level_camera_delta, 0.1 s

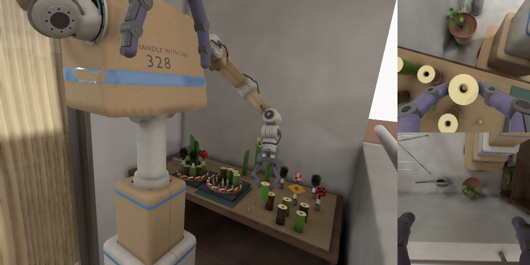R -34 -36 310, 0 100 0, 59 0 81, 126, tips 0 -74 146, 0 74 147. L 302 412 834, -13 89 -44, -96 1 29, 29, tips 0 23 146, 0 -23 146. Base. Camera 560, 1 23 97, 100 -5 0

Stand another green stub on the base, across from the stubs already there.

R500500500500500500500 L469482531499500501485t500491498i500512496 B500500500
